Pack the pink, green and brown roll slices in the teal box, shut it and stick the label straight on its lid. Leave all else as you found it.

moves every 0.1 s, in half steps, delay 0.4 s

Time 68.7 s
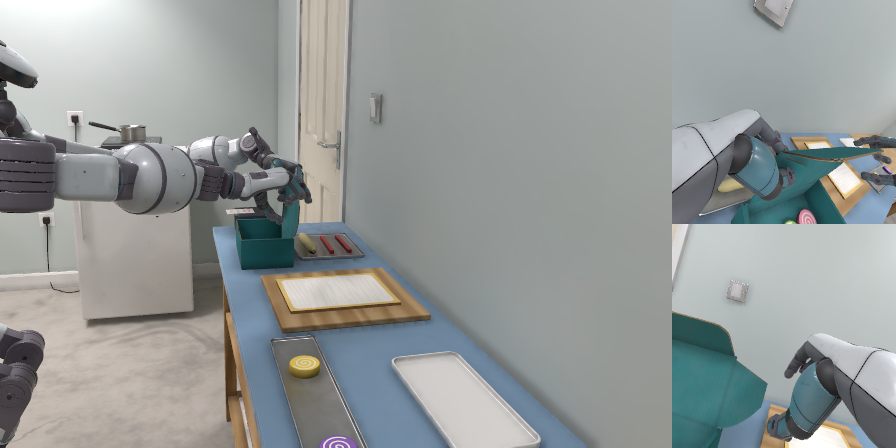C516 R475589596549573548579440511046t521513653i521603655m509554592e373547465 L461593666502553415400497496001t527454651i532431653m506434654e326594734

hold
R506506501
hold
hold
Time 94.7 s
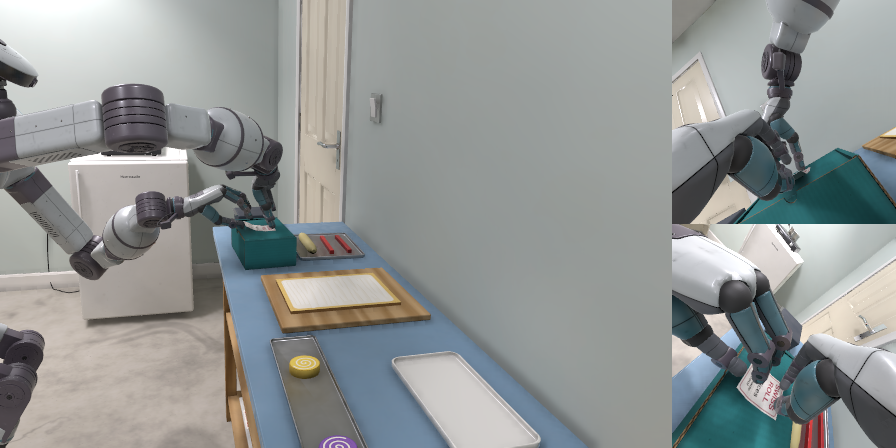C516 R452612648524597505476501597003t522541653i524575654m509554593e402530522 L432608639577557527446582481014t522459653i530425655m506425654e302658686

R502524498496496501500 L481498494
R502524498496494501500i499507503 L457490490
R502524498496492499500 L448482503e479508510
R502526498496492499500 L452476524e480500526
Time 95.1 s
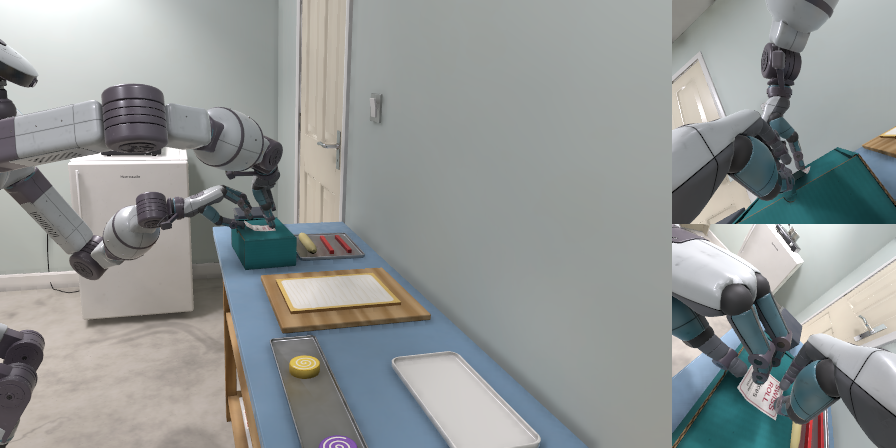C516 R452612648524597505476501597003t522541653i524575655m509554593e402530522 L432608639577557527446582481014t522459653i530425655m506425654e302658686

R502526500496490501500 L456468552e476492544
R502526500496492501500i499509501 L459460573e474484560
R502526500496494501500 L461456583e474480568
Ri499509501 L458456585e472476572
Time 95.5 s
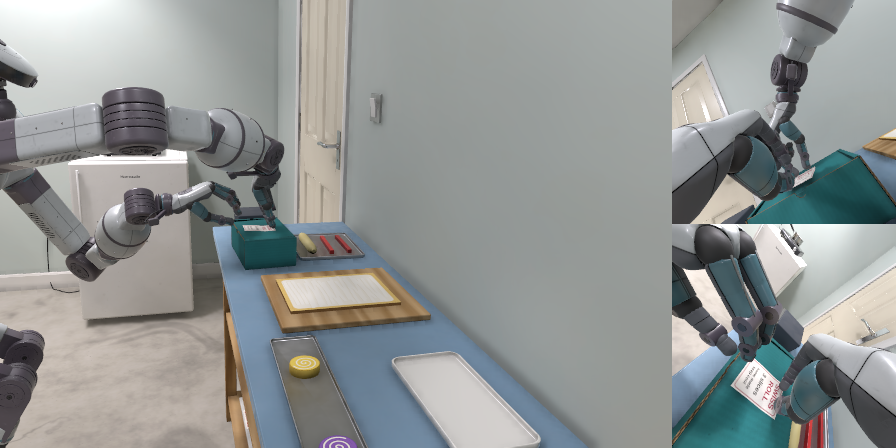C516 R452612648525597506472501596003t522541653i524575656m509554593e402531522 L423605639578557527446582481014t522459653i530425655m506425654e299660686

Ri499508501 L458454585e469472573
L462458580e469470567
L478476550e481482541
Ri499507501 L494494517e495494513
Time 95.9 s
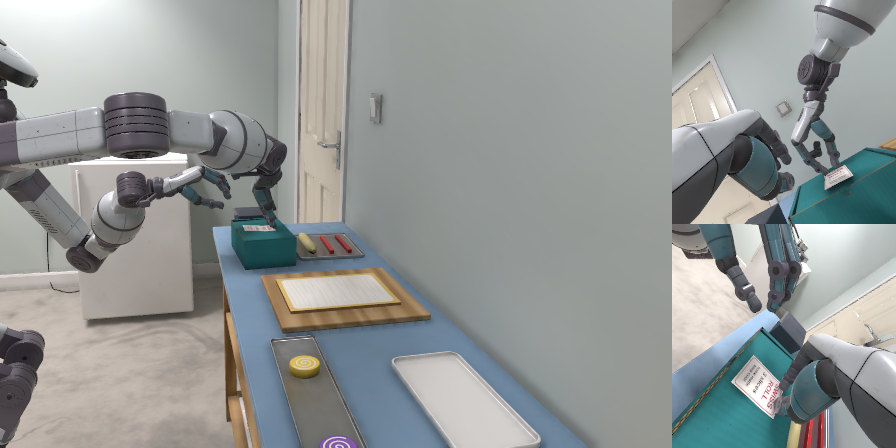C516 R452612648524597507467501594003t522541653i524575655m509554593e403533522 L414596654578557526446582481014t522459653i530425655m506425654e293657698

L504502501
hold
hold
hold
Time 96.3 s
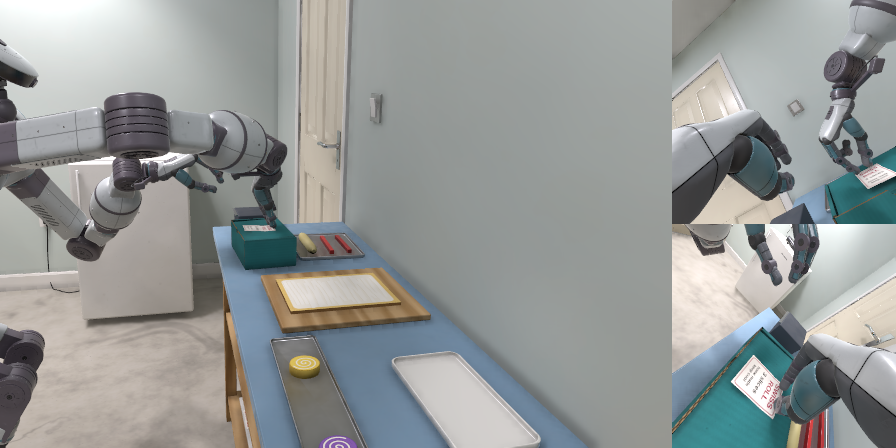C516 R452612648524597507467501594003t522541653i524575655m509554593e403533522 L406588667578557526446582482014t522459653i530425655m506425654e287652712

R498496498500508502500i499506502
R497472497503514503500
R495468495i500501501
R490484490i501495499
R490522490i501494499
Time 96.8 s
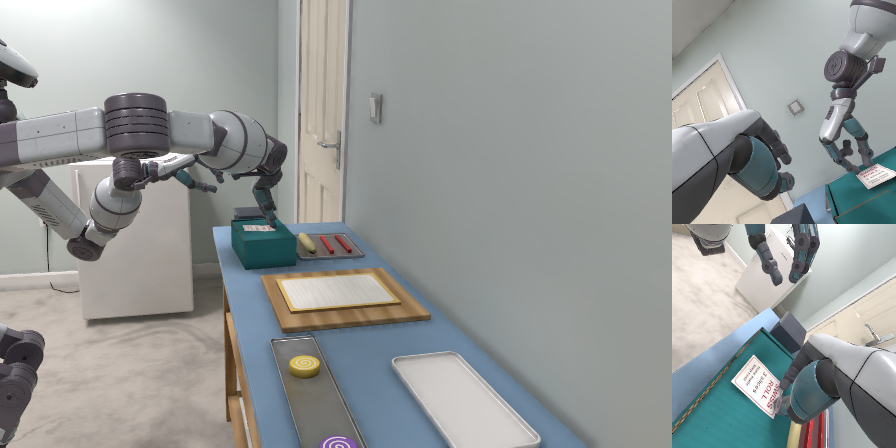C516 R452612648524597507467501594003t522541653i524576655m509554593e403533522 L407588667577557527446582481014t522459653i530425655m506425654e287652712

R493548494
R496540499i500498499
R498514498
R498492498
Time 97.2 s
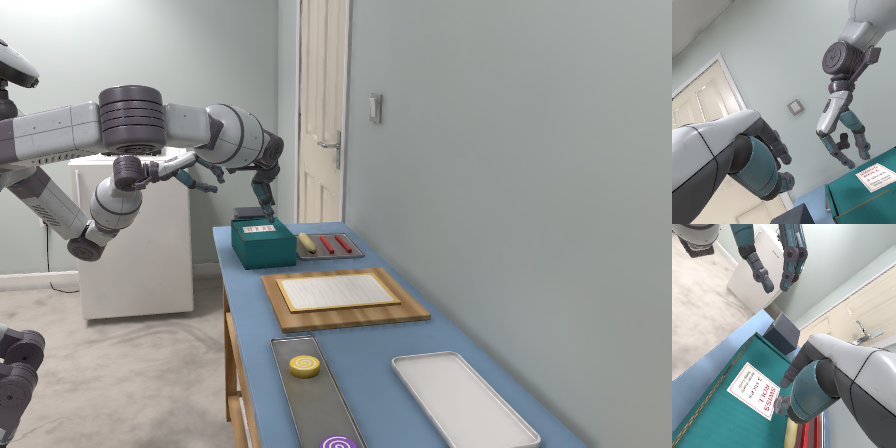C516 R451607646523597507473499596005t522541653i523579656m509554593e401530519 L407588667577557527446582481014t522459653i530425655m506425654e287652712

R495470497
R477468493
R458486488500502500500
R465522490
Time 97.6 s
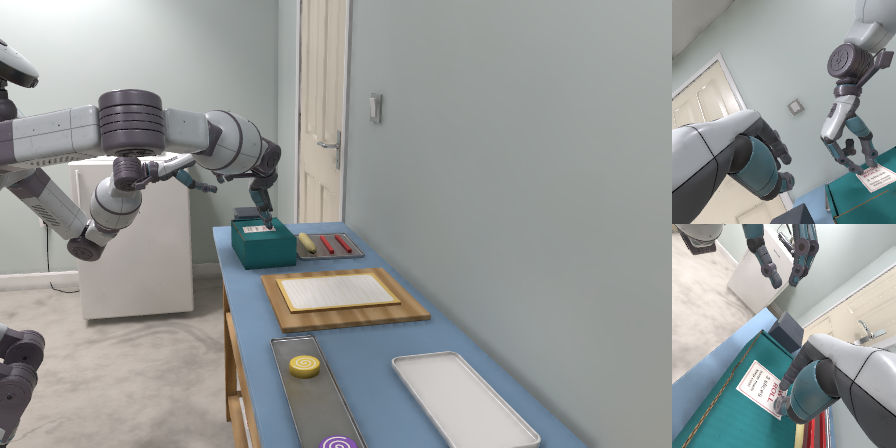C516 R450612646524597508473498596003t521542653i524575655m509554593e401532518 L407588667577557527446582481014t522459653i530425655m506425654e287652712

R485546495
R498540500
R500512500
R500490500
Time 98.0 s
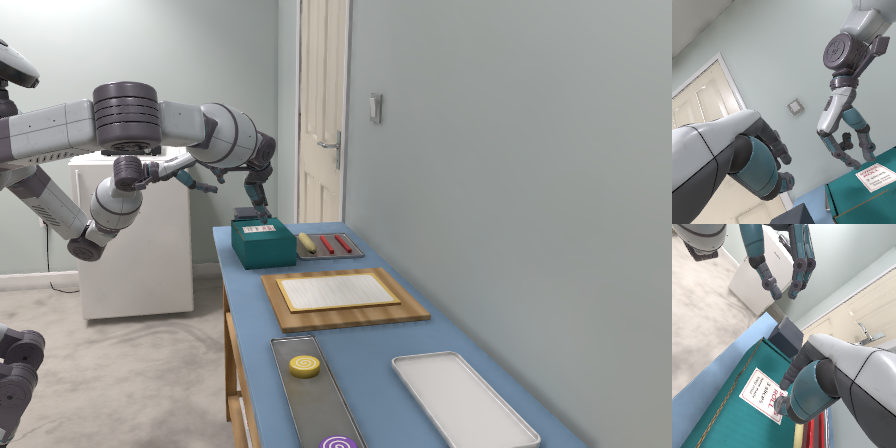C516 R445608644523597507474499596003t521541653i524575655m509554593e399528515 L407589667577557527446582481014t522459653i530425655m506425654e287652712

R494468499
R475466492
R456486488
R463522490
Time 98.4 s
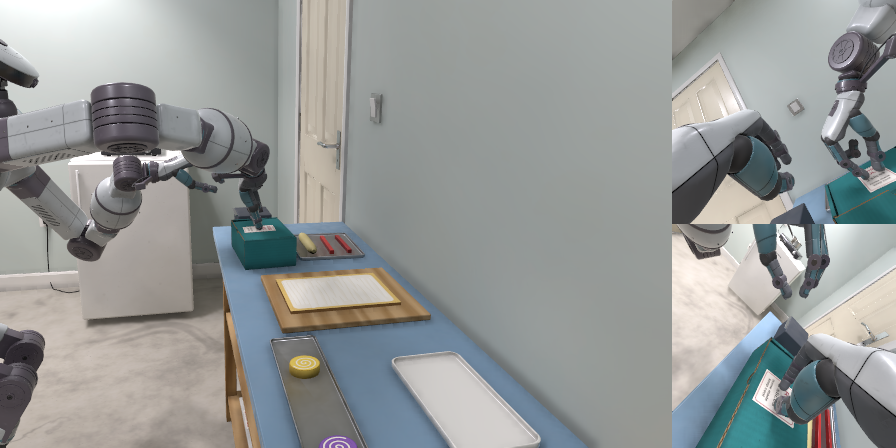C516 R443612644524597508474499597003t521541653i524574655m509554593e399529514 L407589667577557527446582481014t522459653i530425655m506425654e287652712

R485546495
R498540500
R502514500
hold
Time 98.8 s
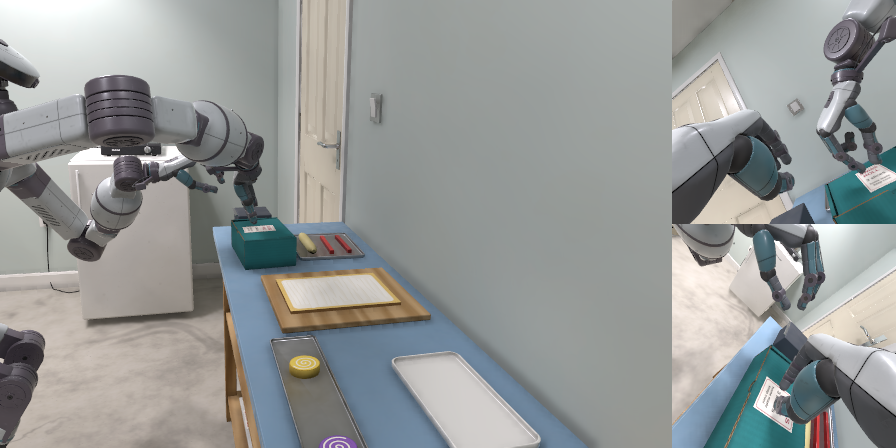C516 R437608642523597507474499597003t521541653i524575655m509554593e398525511 L407589667577557527446582481014t522459653i530425655m506425654e287652712

hold
Ri500501501
hold
R500510500t500498500i499504501 Lt500502500i500498500m500498500
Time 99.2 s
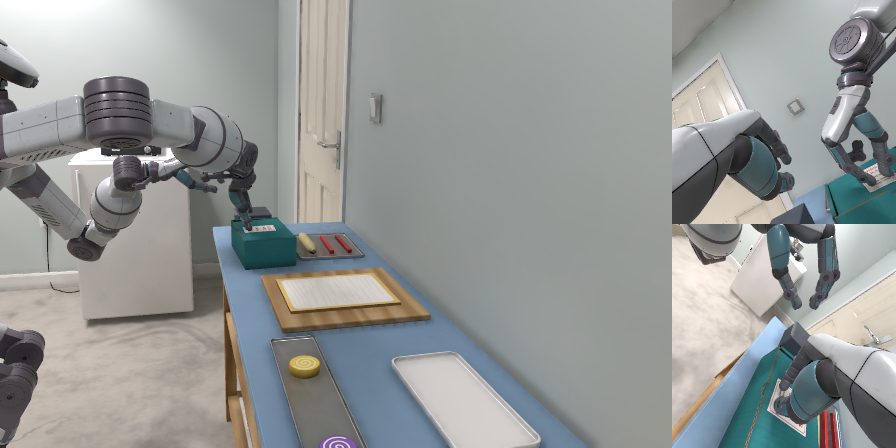C516 R435612642524597507474499597003t521541653i524574654m509554593e398526511 L407589667577557527446582481014t522459653i530425655m506425654e287652712

R501488496t500494500i499509501 Lt500505500i500495500m500495500
R499464487t500489500i498514500e490478490 Lt500508500i500492500m500492500
R496448462t500489500i498513499 Lt500510500i500490500m500490500
R488448434t500489500i499510499 Lt500511500i500489500m500489500
R485454411t500490500i499508500 Lt500511500i500489500m500489500
R487458403t500489500i499509500 Lt500512500i500489500m500489500
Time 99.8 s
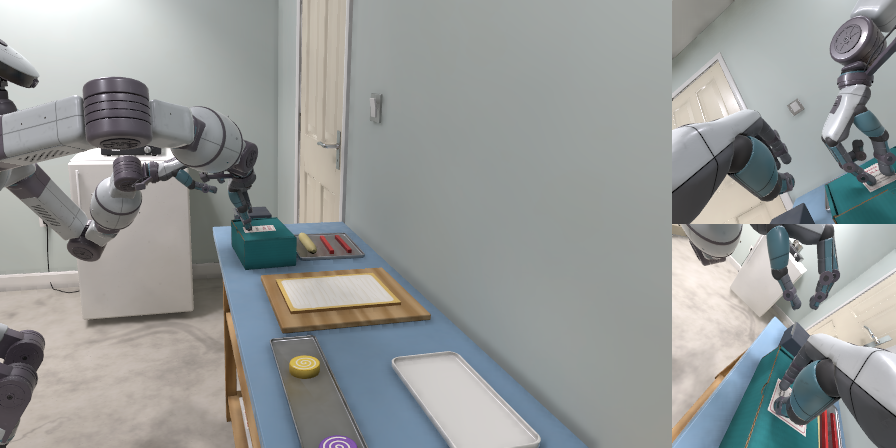C516 R435612641523597507474499597006t521539653i523577655m509554593e397526510 L407589667577557527446582481017t521461653i530423655m506423654e287652712

R487460401t500489500i499510500 Li500492500m500492500
R485458400t501490500i500509500
R484458400t500494500
R484460406t500497500
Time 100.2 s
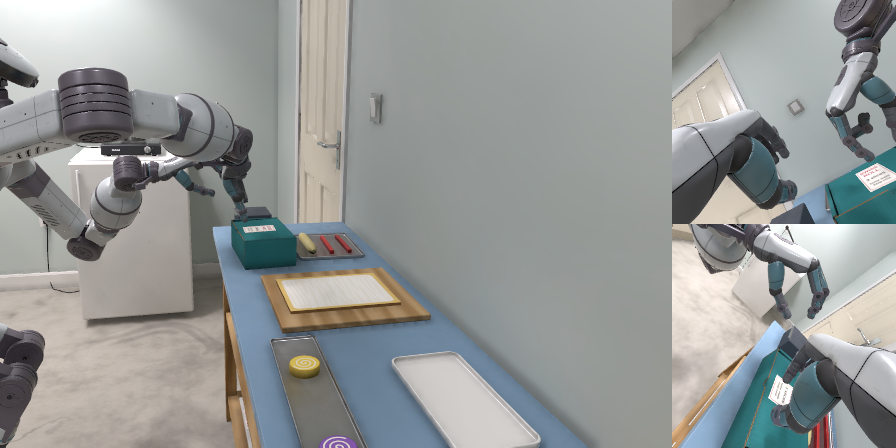C516 R433601629524597507474499597027t521526653i522592655m509554593e391523498 L407589667577557527446582481043t521474653i530410655m506410654e287651712

R491476441
hold
hold
hold
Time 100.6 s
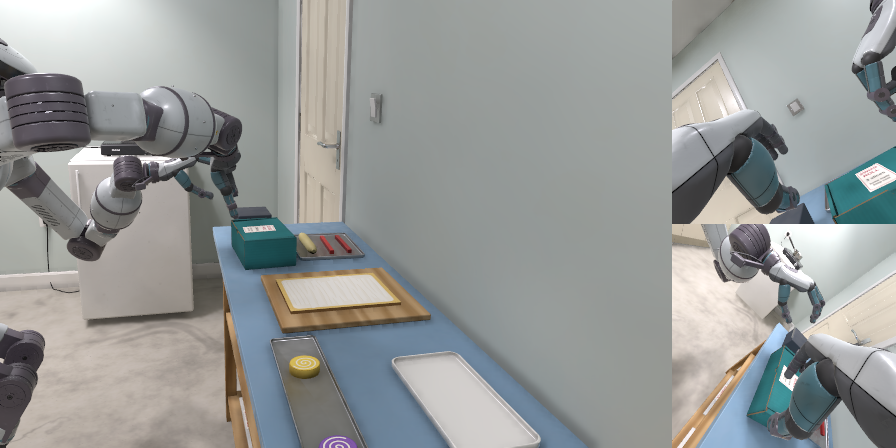C516 R430592607524597508474499597044t521514653i521602655m509554593e379525478 L407589667577557527446582481059t521482653i530402655m506402654e287651712

hold
hold
R500498498 L498498498
L497498497
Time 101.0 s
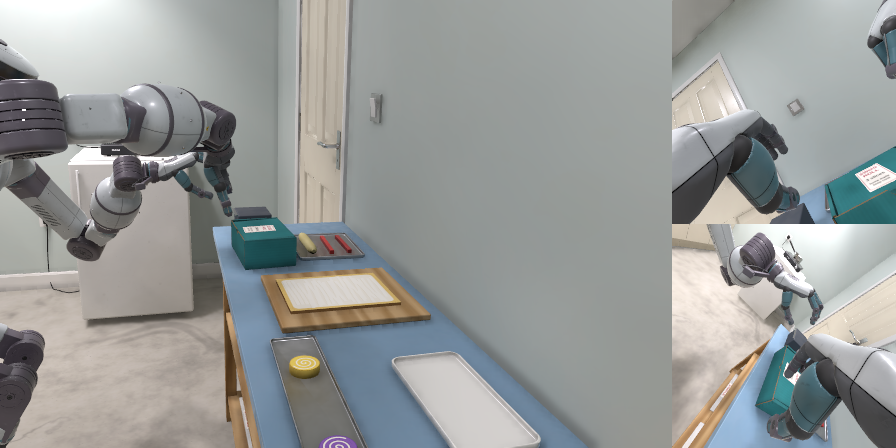C516 R429589600523597508474499596046t521513653i521603655m509554593e375527472 L407589667577557527446582481059t521482653i530402655m506402654e287651712

hold
R498500500
hold
hold
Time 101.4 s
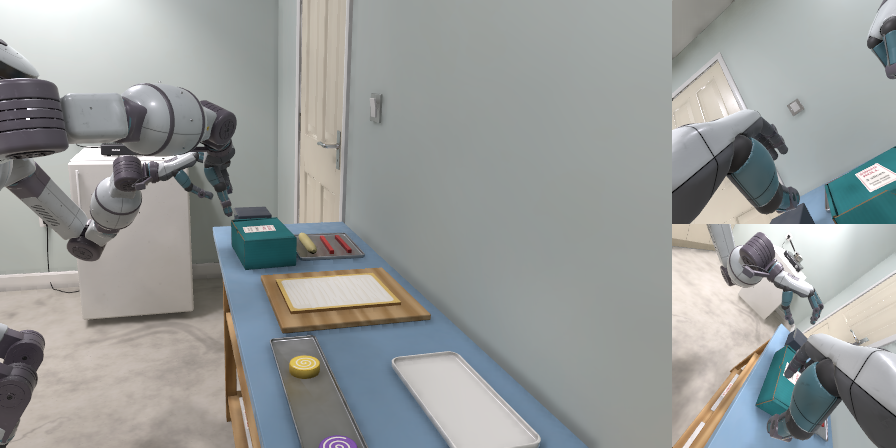C516 R429589600523597507474499597046t521513653i521603655m509554593e375526472 L407589667577557527446582481059t521482653i530402655m506402654e287651712

hold
hold
hold
hold
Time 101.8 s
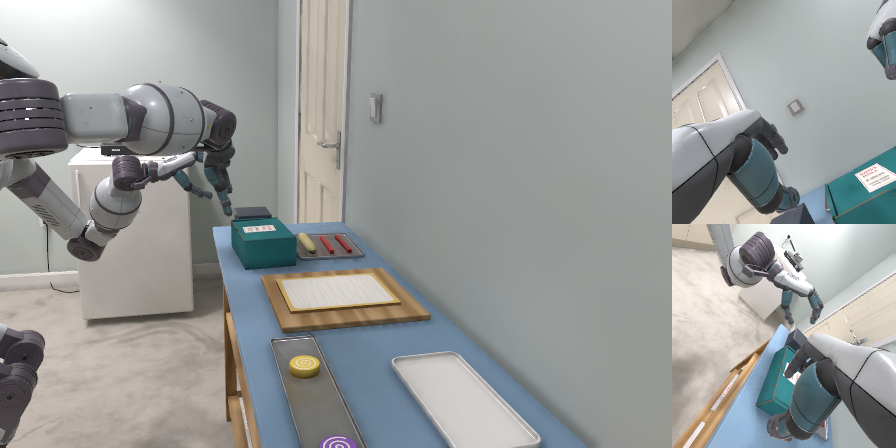C516 R429589599523597507474499597046t521513653i521603655m509554593e375526472 L406588667577557527446582481059t521482653i530402655m506402654e287652712

hold
hold
hold
hold
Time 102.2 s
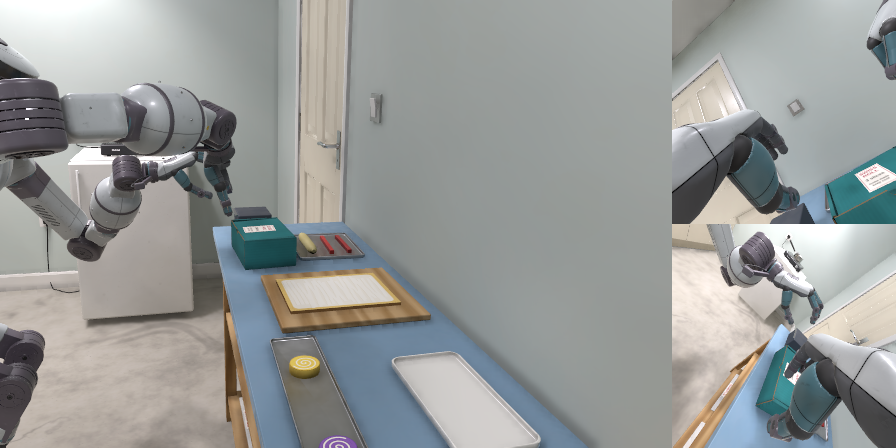C516 R429589600523597507474499597046t521513653i521603655m509554593e375526472 L407588667577557527446582481059t521482653i530402655m506402654e287652712

hold
hold
hold
hold
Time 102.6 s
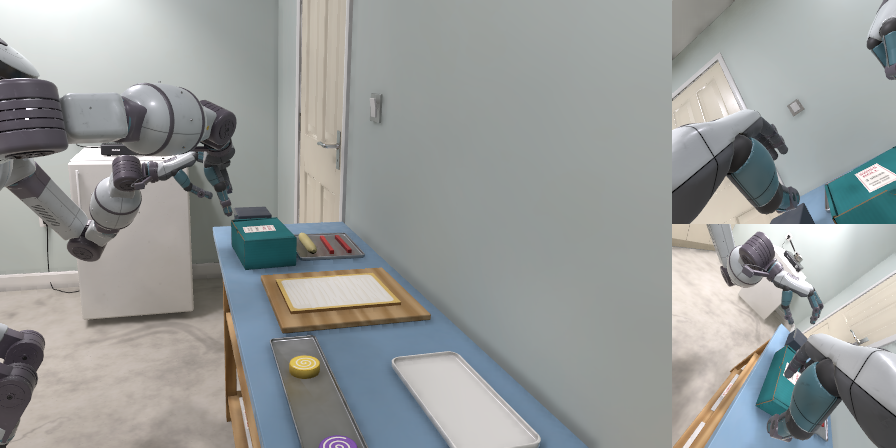C516 R429589599523597507474499597046t521513653i521603655m509554593e375526472 L407588667577557527446582481059t521482653i530402655m506402654e287652712

done
